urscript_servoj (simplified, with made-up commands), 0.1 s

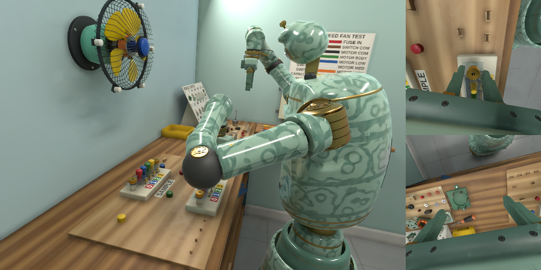R joints 148 60 -86 125 -101 141 -162, 333 -250 322, 0 0 -100, 0 100 0, 110. L joints 83 35 -69 129 133 -137 -143, 396 121 73, 1 0 -100, -97 25 -1, 33. Torso joints 211. Base. Camera 251 872 426, 23 -93 -30, -96 -26 6
right: servoj([2.5815, 1.0503, -1.5036, 2.1771, -1.7645, 2.4668, -2.8193])
right: rq_move(0)
left: servoj([1.4461, 0.6056, -1.2009, 2.2524, 2.3212, -2.3939, -2.4979])
left: rq_move(178)
set_torso([0.211])
set_base([0.000, 0.000, 0.0000])

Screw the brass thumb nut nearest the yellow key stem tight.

left: servoj([1.4521, 0.6070, -1.2063, 2.2526, 2.3175, -2.3863, -2.4779])
left: rq_move(166)
set_base([0.000, 0.000, -0.0002])
